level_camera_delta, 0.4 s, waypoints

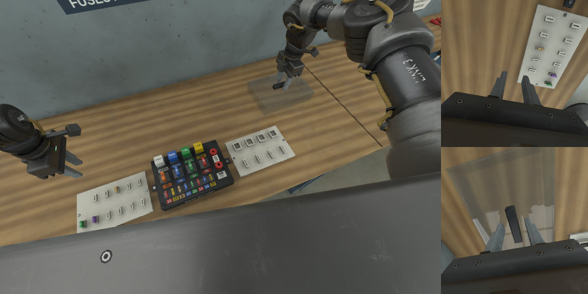R 268 533 608, 1 100 0, 37 0 -93, 43. L -426 484 194, 0 100 0, 35 0 -94, 32. Base. Camera 601, 0 88 48, 100 0 0

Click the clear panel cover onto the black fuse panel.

R500500499500500500457 L500500500 B500500500
